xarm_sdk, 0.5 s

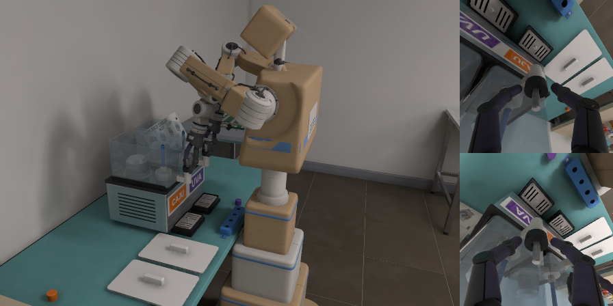R 329 -92 273, 20 19 -96, -68 73 0, 48, tips 0 -33 146, 0 32 147. L 329 93 273, 20 19 -96, -68 73 0, 48, tips 0 33 146, 0 -32 146. Base. Camera -260 1303 868, 30 -88 -37, -94 -34 3
right.set_servo_cartesian([328.6, -92.0, 273.1, 180.0, 15.9, -137.3])
right.set_gripper_position(321)
right.move_thumb(0.0, -32.6, 145.5)
right.move_index(0.0, 31.7, 146.5)
left.set_servo_cartesian([328.6, 92.5, 273.2, 179.8, 16.1, -137.3])
left.set_gripper_position(326)
left.move_thumb(0.0, 32.9, 146.1)
left.move_index(0.0, -32.1, 146.4)
base.move(0.0, 0.0, 0.0)

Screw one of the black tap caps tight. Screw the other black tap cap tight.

right.set_servo_cartesian([328.7, -92.1, 273.4, 179.9, 15.9, -140.3])
right.set_gripper_position(249)
right.move_thumb(0.0, -26.9, 145.5)
right.move_index(0.0, 25.4, 146.5)
left.set_servo_cartesian([328.3, 92.3, 273.1, 179.9, 16.0, -140.3])
left.set_gripper_position(258)
left.move_thumb(0.0, 28.0, 146.1)
left.move_index(0.0, -27.1, 146.4)
